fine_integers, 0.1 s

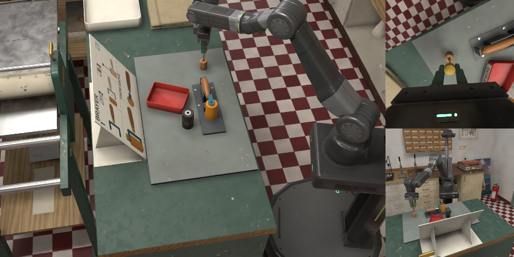R 620 -368 132, 0 0 -100, 5 100 0, 26. Base. Camera 534 1076 1492, 5 -60 -80, -99 -10 1
62020,-36823,13234,806,31377,-66,2565,0,0,0

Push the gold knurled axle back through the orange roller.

62039,-36567,17020,-4788,31043,35,38,4,-11,0
